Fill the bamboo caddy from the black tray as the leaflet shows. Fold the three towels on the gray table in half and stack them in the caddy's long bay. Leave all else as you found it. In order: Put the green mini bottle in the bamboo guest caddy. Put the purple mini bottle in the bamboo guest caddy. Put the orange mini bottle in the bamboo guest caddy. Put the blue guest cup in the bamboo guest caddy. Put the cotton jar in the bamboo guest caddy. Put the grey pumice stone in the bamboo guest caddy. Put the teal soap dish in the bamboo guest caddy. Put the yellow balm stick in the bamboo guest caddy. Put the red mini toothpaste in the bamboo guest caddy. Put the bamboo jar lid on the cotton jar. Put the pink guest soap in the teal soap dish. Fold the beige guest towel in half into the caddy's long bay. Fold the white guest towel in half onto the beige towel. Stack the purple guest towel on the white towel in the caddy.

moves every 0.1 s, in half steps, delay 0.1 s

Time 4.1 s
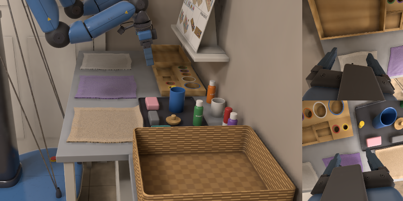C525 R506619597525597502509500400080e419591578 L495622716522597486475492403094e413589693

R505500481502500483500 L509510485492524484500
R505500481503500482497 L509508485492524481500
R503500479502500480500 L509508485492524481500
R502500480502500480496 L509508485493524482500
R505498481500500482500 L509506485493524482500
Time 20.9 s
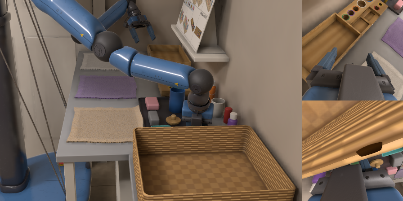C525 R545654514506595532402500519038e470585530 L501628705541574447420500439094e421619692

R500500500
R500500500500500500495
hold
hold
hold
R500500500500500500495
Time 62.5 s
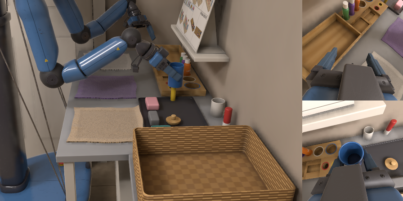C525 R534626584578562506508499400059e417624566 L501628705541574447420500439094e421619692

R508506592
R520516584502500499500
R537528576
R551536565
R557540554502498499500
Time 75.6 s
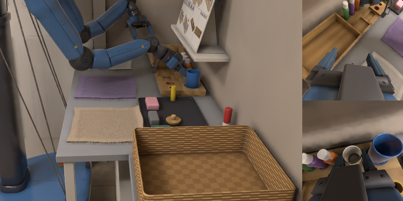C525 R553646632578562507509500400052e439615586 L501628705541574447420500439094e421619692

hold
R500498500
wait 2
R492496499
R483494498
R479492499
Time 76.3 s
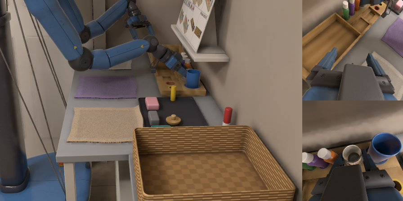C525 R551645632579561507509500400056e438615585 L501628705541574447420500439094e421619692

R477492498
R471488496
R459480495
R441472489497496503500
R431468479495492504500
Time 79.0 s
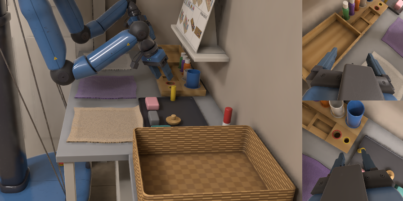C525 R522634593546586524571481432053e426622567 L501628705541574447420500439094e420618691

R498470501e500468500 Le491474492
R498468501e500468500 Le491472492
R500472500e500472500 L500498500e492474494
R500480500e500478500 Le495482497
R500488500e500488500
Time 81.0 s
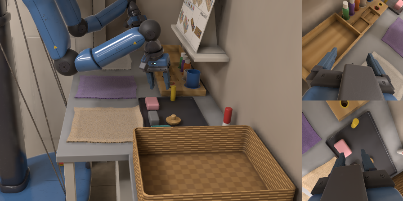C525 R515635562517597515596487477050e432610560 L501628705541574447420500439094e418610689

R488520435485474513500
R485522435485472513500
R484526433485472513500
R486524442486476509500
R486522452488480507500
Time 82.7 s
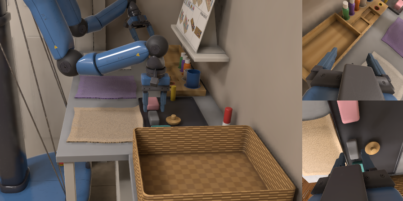C525 R510645539499600500599501512050e435609555 L501628705541574447420500439094e418610689

R500520500
R499524498
R502522499499500498497
R502522499
R500522500
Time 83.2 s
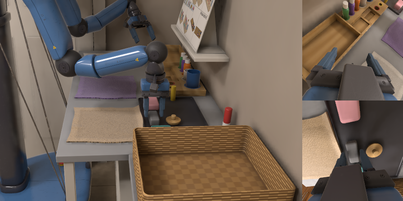C525 R510651539500600500599500512044e434609556 L501628705541574447420500439094e418610689

R500514500
R500504500
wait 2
R498498501500500500495
hold
R500500500
hold
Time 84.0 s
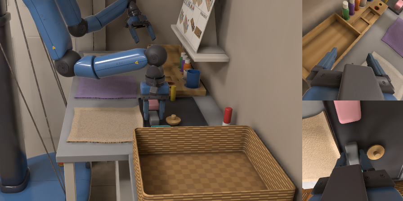C525 R510653539500600500599500512039e433609556 L501628705541574447420500439094e418610689

R499500498500500500495
hold
R500500500500500500495
hold
R500498500502500499495
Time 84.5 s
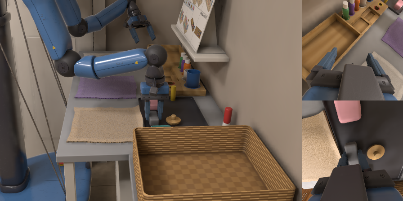C525 R510653539500600500599500512033e433609556 L501628705541574447420500439094e418610689

hold
R500500500500500500500
hold
hold
R501478502501500494500
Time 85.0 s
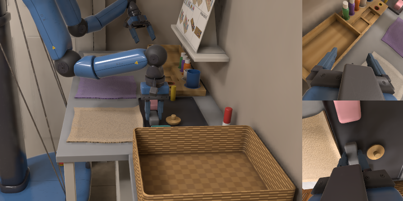C525 R510653539501600500599499512033e433609556 L501628705541574447420500439094e418610689

R504458507501502489500
R505452532502502483500
R508454560503502479500
R509466580502502480500
R510480590502502483500
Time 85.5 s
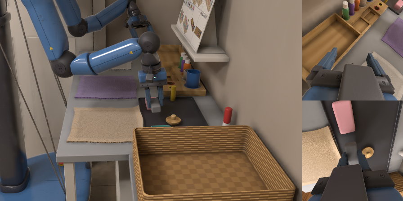C525 R512642550516599501598484510033e428611559 L501628705541574447420500439094e418610689

R508488595503500487500
R508492595502500490500
R507496593
R505498594
R505500594
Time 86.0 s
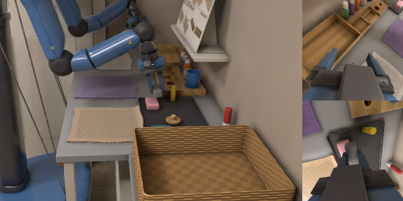C525 R514640577524597502597476509033e426612566 L501628705541574447420500439094e418610689

R505500594
R507498593
R507498593
R511502592501500504500
R517504590500500510500
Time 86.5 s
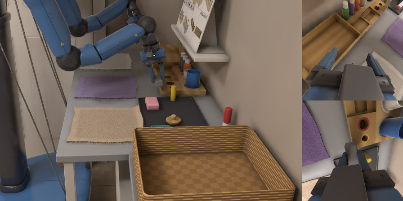C525 R516640603522597502597478509033e432609574 L501628705541574447420500439094e418610689

R524504589500500513500
R527506586500498516500
R529508585500498516500
R529510582500500516500
R526518569499500511500
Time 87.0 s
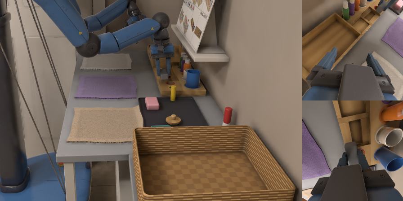C525 R523643627508600501599492510033e450597589 L501628705541574447420500439094e418610689

R521524550501500507500
R515524531
R510520518500500500500
R504512507
hold
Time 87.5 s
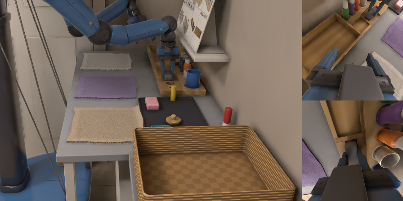C525 R527649636504600500599496510033e456590595 L501628705541574447420500439094e418610689

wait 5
R499500498
hold
hold
hold
R501500502
R501504502
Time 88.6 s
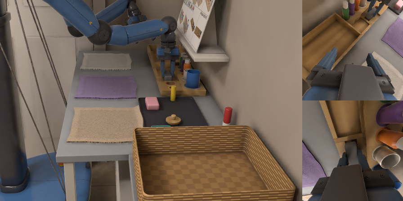C525 R527649635504600500599496510033e456590594 L501628705541574447420500439094e418610689

R501508502
R500510500
R500510500
R500510500
hold
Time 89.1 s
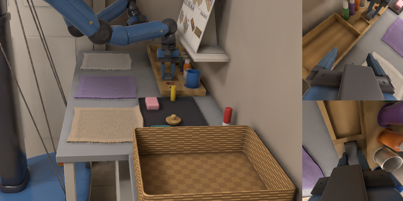C525 R527652636504600500599496510033e456590595 L501628705541574447420500439094e418610689

hold
R500500500502500499510
R500500500500500500509
hold
hold
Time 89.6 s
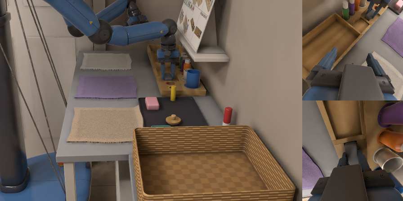C525 R527652636504600500599496510038e456590595 L501628705541574447420500439094e418610689

hold
hold
R499500498
hold
hold
hold
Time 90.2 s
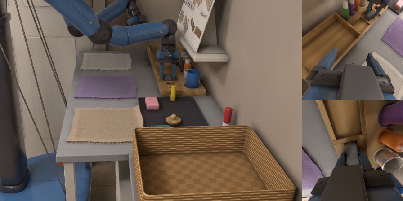C525 R527652636504600500599496510042e456590595 L501628705541574447420500439094e418610689

R496480495502500499500
R491462486502500496497
R481460461501500489500
R468468436500500482500
R461476421502500477500
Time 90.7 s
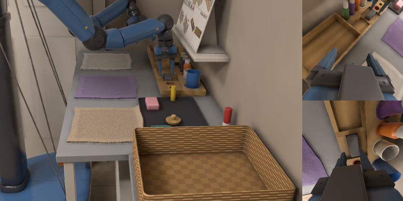C525 R524645630511599501599489510039e451595591 L502628705541574447420500439094e418610689

R463484414502502480495
R473492411501502486500
R483496407499500493497
R489500405 L500500500
R492502403
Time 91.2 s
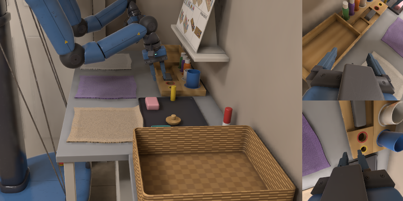C525 R517642603524597503597476509031e432610574 L501628705541574447420500439094e418610689

R492500403500500500500
R492500403500500500495
R491500404
R491500404
R492502405
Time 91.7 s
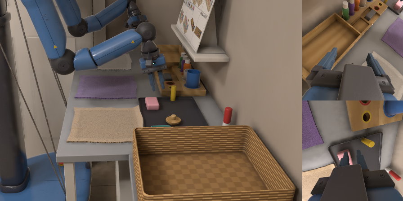C525 R515642578524597503597476509026e427612567 L501628705541574447420500439094e418610689

R494502404498500501496
R492502403498500504500
R491502404498500507500
R491504404498500510500
R491506404497500513496
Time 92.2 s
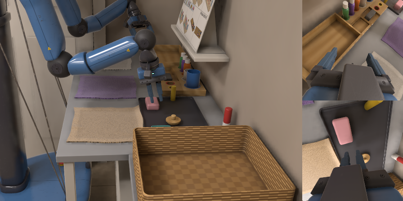C525 R512643549519598503598481510022e427612559 L501628705541574447420500439094e418610689

R492504405497500513500
R491504404499500511500
R491506404499498511500
R492510405497498513497
R492514418497500513500
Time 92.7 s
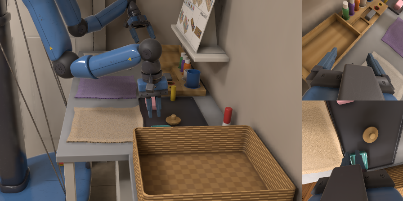C525 R510645522507600502599492511015e434608550 L501628705541574447420500439094e418610689

R493518435498500510500
R496516454496500508500
R496512470498500507500
R497506484
hold
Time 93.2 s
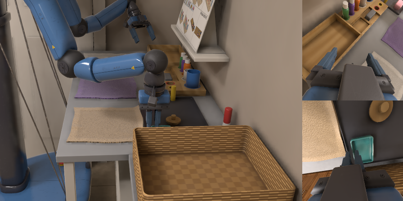C525 R509649511500600501599500511015e438606545 L501628705541574447420500439094e418610689

hold
hold
R500500500
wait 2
R500506500
R500512500
R500514500498498501500
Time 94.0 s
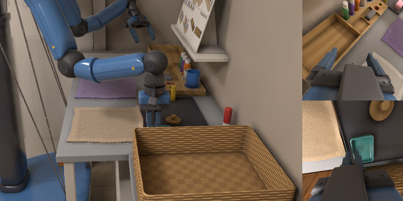C525 R509650510500600501599500511015e438606545 L501628705541574447420500439094e418610689

R502514499
R503514500
R502512499
R500506500
hold
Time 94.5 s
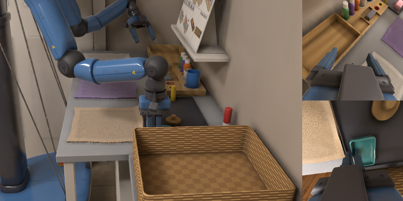C525 R509653510500600500599500512015e438606545 L501628705541574447420500439094e418610689

hold
R500500500500500500493
hold
hold
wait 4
R500498500500500500495
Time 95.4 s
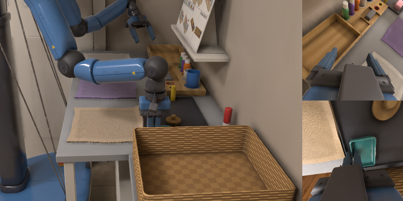C525 R509654510500600500599500512006e438606545 L501628705541574447420500439094e418610689

R500498500500500500497
hold
hold
R500500500500500500497
hold
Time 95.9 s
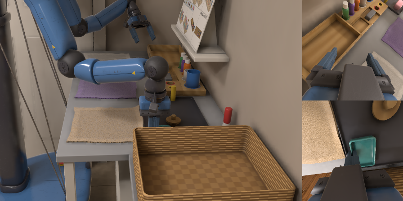C525 R509653510500600500599500512003e438606545 L501628705541574447420500439094e418610689

hold
R500488500
R500476500
R500470500
R500470500
hold
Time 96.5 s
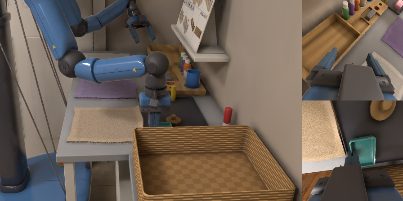C525 R509649510499600500599501512003e439605545 L501628705541574447420500439094e418610689

R500494500
hold
hold
R500488513501500492500
R503478532502502483500
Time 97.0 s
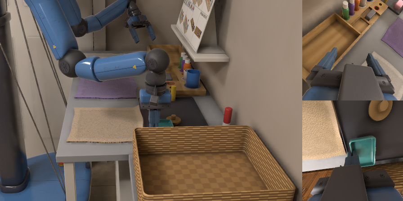C525 R510647510500600500599500512003e439605544 L501628705541574447420500439094e418610689

R500474557502502480500
R498476579503500482500
R496486589501500486500
R494494590501502492500
R493496592502502493500
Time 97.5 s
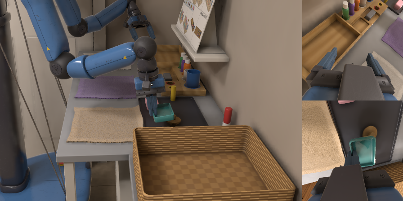C525 R509642532516599501598484510003e428611554 L501628705541574447420500439094e418610689

R491496590502500493500
R491498590502500493500
R491496590502500493500
R491496590502500493500
R493498592502500493500
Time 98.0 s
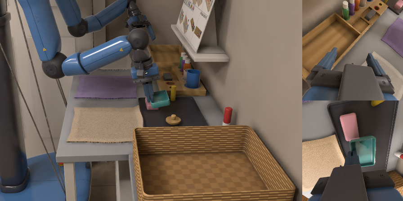C525 R507641557523597502597477510003e419614561 L501628705541574447420500439094e418610689

R493498592
R494496590
R494498590
R495500592
R496500589
